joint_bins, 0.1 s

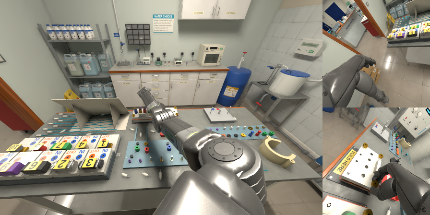R joints 60 21 11 29 -33 -108 112, 489 -540 74, 0 0 -100, -79 -62 0, 15, tips 16 32 124, 24 62 125, 6 63 124, -10 43 56, -22 42 51. L joints 66 105 -19 100 105 -98 4, 261 523 486, 0 0 -100, -100 0 0, 96, tips 15 12 123, 21 -106 124, 4 -106 125, -13 -107 122, -28 -104 102. Torso joints 383. Base. Head -48 38. Camera 48 -64 639, 53 -59 -61, -75 -67 0

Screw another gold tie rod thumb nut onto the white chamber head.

128 128 128 128 128 128 128 45 127 123 129 129 131 129 128 131 129 128 128 128 128 128 128 128 128 128 128 128 128 128 255 128 128 128 128 128 128 128 128 128 128 128 128 128 128 128 128 128 128 128 128 128
